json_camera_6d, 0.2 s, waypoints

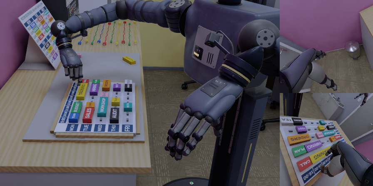R -267 -55 1309, -3 89 46, 56 40 -72, 22, tips 15 21 124, 15 73 126, 6 43 74, -10 41 65, -22 40 58. L 110 91 616, -3 89 46, 88 -20 44, 96, tips 15 12 123, 21 -106 124, 4 -106 125, -13 -107 122, -28 -104 102. Base. Camera 638, 3 -89 -46
{"right": {"position": [-0.267, -0.055, 1.309], "rotation": [0.825, -0.241, 0.511, 0.564, 0.397, -0.724], "gripper": 0.022, "thumb": [0.015, 0.021, 0.124], "index": [0.015, 0.073, 0.126], "middle": [0.006, 0.043, 0.074], "ring": [-0.010, 0.041, 0.065], "little": [-0.022, 0.040, 0.058]}, "left": {"position": [0.110, 0.091, 0.616], "rotation": [-0.482, -0.419, 0.770, 0.876, -0.200, 0.440], "gripper": 0.096, "thumb": [0.015, 0.012, 0.123], "index": [0.021, -0.106, 0.124], "middle": [0.004, -0.106, 0.125], "ring": [-0.013, -0.107, 0.122], "little": [-0.028, -0.104, 0.102]}, "base": [0.000, 0.000, 0.000]}

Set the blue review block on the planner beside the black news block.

{"right": {"position": [-0.280, -0.085, 1.366], "rotation": [0.975, -0.079, 0.210, 0.223, 0.455, -0.862], "gripper": 0.022, "thumb": [0.015, 0.022, 0.124], "index": [0.015, 0.073, 0.125], "middle": [0.006, 0.043, 0.074], "ring": [-0.010, 0.040, 0.065], "little": [-0.022, 0.040, 0.058]}, "left": {"position": [0.110, 0.091, 0.617], "rotation": [-0.482, -0.418, 0.770, 0.875, -0.199, 0.440], "gripper": 0.096, "thumb": [0.015, 0.012, 0.123], "index": [0.021, -0.106, 0.124], "middle": [0.004, -0.106, 0.125], "ring": [-0.013, -0.107, 0.122], "little": [-0.028, -0.104, 0.102]}, "base": [0.000, 0.000, 0.000]}
